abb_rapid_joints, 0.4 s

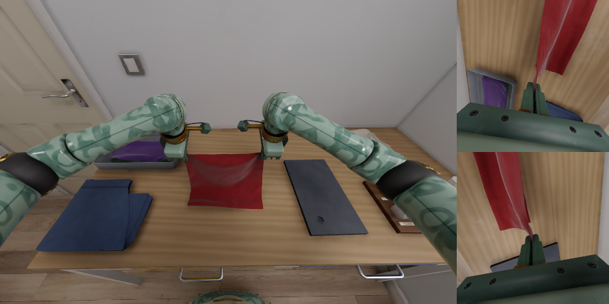R joints 70 28 -62 103 102 -127 17, 514 -120 202, 23 2 -97, 97 1 23, 2. L joints 75 33 -69 104 104 -122 16, 510 149 199, 22 4 -97, -97 0 -22, 2. Torso joints 340. Base. Head 0 46. Camera 146 0 598, 70 0 -72, 0 -100 0
T_ROB_R: MoveAbsJ [70.0,27.9,-61.7,102.8,102.4,-127.1,16.6], vmax, fine, tool0;
T_ROB_R: g_MoveTo 2.3;
T_ROB_L: MoveAbsJ [75.4,33.2,-69.5,104.4,103.9,-122.3,16.3], vmax, fine, tool0;
T_ROB_L: g_MoveTo 2.3;
Set_torso [340.1];
Set_base [0.0,0.0,0.0];
Set_head [-0.1,45.8];

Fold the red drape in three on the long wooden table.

T_ROB_R: MoveAbsJ [66.4,24.3,-59.5,93.4,94.3,-121.7,6.4], vmax, fine, tool0;
T_ROB_R: g_MoveTo 5.5;
T_ROB_L: MoveAbsJ [71.8,29.5,-67.9,94.8,97.0,-117.8,7.3], vmax, fine, tool0;
T_ROB_L: g_MoveTo 5.2;
Set_base [0.0,0.1,0.0];
